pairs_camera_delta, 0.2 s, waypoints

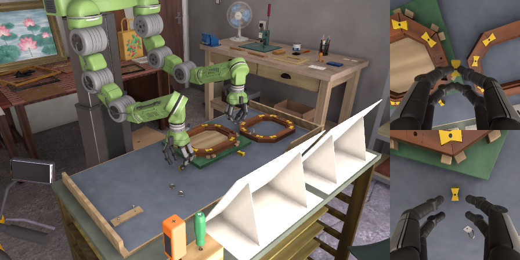R -65 127 1274, 2 89 46, 83 25 -50, 41, tips 19 -28 147, 18 28 147, -18 29 146, -18 -29 146. L 192 -45 1495, 2 89 47, 94 -18 31, 4, tips 19 11 146, 18 -9 146, -18 -5 144, -18 5 144. Base. Camera 1633, -2 -89 -46

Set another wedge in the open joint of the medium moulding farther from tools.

R: position x=+1 y=+0 z=+0 rotation rx=-0.1 ry=-0.1 rz=-0.1 grip=+1 thumb thumb_x=+0 thumb_y=+0 thumb_z=+0 index index_x=+0 index_y=+0 index_z=+0 middle middle_x=+0 middle_y=+0 middle_z=+1 ring ring_x=+0 ring_y=+0 ring_z=+1 | L: position x=-12 y=+20 z=-31 rotation rx=-0.5 ry=+1.9 rz=+0.7 grip=-4 thumb thumb_x=+0 thumb_y=-19 thumb_z=-11 index index_x=+0 index_y=+28 index_z=-16 middle middle_x=+0 middle_y=+23 middle_z=-13 ring ring_x=+0 ring_y=-23 ring_z=-14 | base forward=+0 left=+0 turn_left=+0.0
